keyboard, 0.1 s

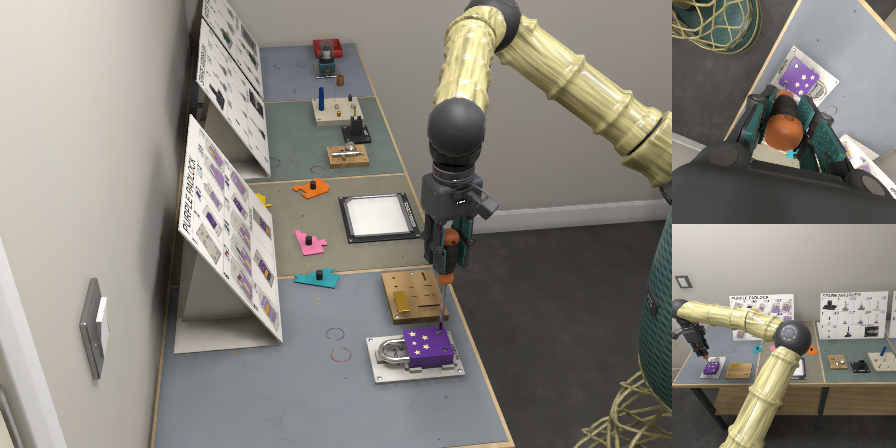R 175 725 984, 1 100 1, -92 1 -40, 30. Base. Camera 930, 0 56 83, 100 1 0

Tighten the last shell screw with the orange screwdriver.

> q12 x9
